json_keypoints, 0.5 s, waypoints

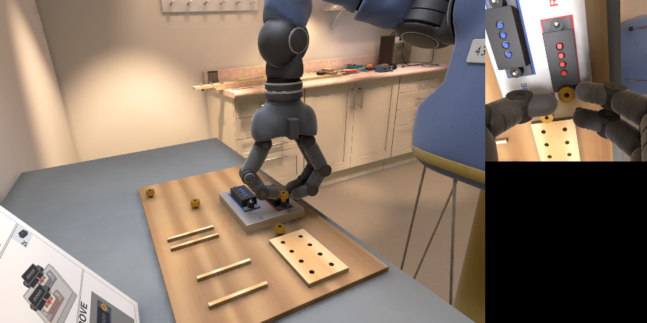R 522 -112 58, 0 0 -100, -99 14 0, 16, tips 0 -20 158, 15 19 160, -15 18 160. Camera 749 333 319, -30 -89 -36, -94 34 -6
{"arm": {"points": [521.8, -112.0, 177.5, 540.4, -114.6, 57.6, 504.4, -109.6, 57.4], "thumb": [0.0, -20.4, 158.4], "index": [15.2, 18.5, 160.4], "middle": [-15.2, 18.3, 160.1]}}

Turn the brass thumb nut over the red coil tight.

{"arm": {"points": [516.1, -113.8, 177.1, 529.1, -100.9, 57.2, 503.9, -126.7, 57.1], "thumb": [0.0, -19.9, 158.9], "index": [15.2, 18.4, 160.4], "middle": [-15.2, 18.6, 160.3]}}
